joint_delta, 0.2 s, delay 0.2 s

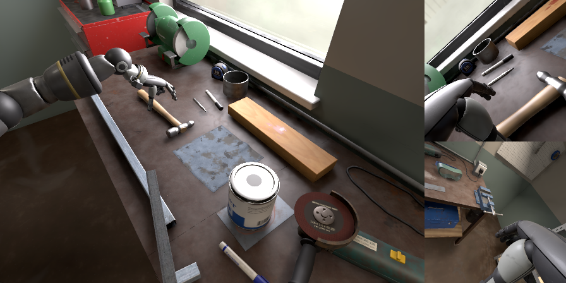R joints 101 74 -20 135 -92 107 -128, 528 -288 286, 0 0 -100, 100 0 0, 81, tips 13 -10 103, 18 89 104, 3 90 105, -11 90 102, -24 88 86. L joints -30 54 78 84 71 -60 10, 353 768 58, 4 -3 -100, -64 -77 0, 81, tips 13 11 103, 19 -89 104, 5 -90 105, -9 -33 59, -18 -32 53. Torso joints 114. Camera 658 129 536, -14 70 -70, 98 18 -2

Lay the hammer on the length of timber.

L512497466493494522499484t500487501i501516501m500513500r500500496l500499497
